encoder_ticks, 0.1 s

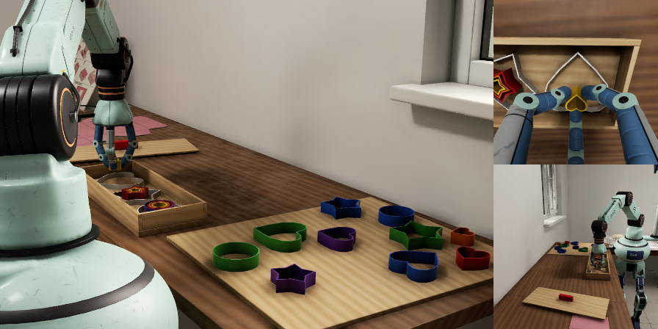R joints 33 49 68 5 57 -4, 515 -339 909, -1 1 -100, 85 -52 -2, 17, tips 0 -15 147, 15 8 146, -15 9 147. Torso joints 291. Base. Camera -955 249 1325, 81 -53 -26, -54 -84 0
2421,2610,2827,2102,2700,2007,17,0,-15,147,15,8,146,-15,9,147,291,0,0,2048

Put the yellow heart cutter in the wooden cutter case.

2420,2613,2828,2099,2696,2007,2,0,-10,145,8,5,143,-7,3,143,291,0,0,2048
